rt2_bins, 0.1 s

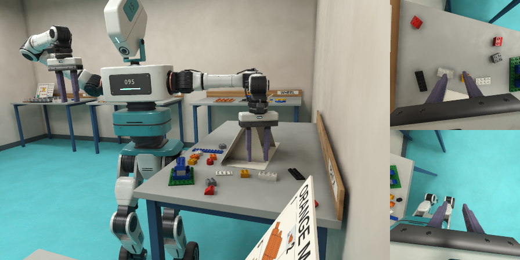R 319 -191 313, 0 0 -100, 0 -100 0, 48. L 357 570 89, 0 -1 -100, 21 -98 1, 48. Base. Camera 1298 553 411, -95 -21 -22, -21 98 -5

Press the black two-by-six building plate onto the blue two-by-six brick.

0 128 128 128 128 128 128 160 119 148 127 128 128 128 158 128 128 128
